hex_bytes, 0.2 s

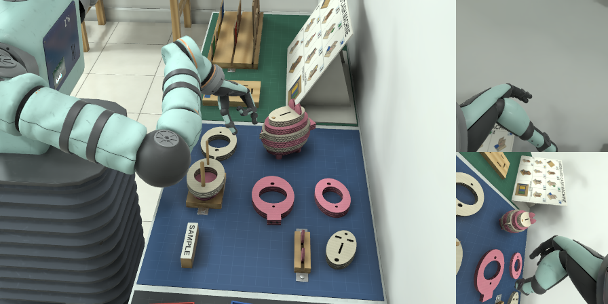R 23 690 990, 31 87 -38, 76 1 65, 29, tips 12 11 104, 13 68 105, 5 37 62. L 55 360 1289, 22 44 -87, -97 17 -16, 81, tips 13 10 103, 18 -89 104, 3 -89 105. Base. Camera 877, -1 61 79, 100 2 0

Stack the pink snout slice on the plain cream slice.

76485B8658DF83799AA4C800800800800800800800800800800800800800800800000800800800800800800800800800800800800
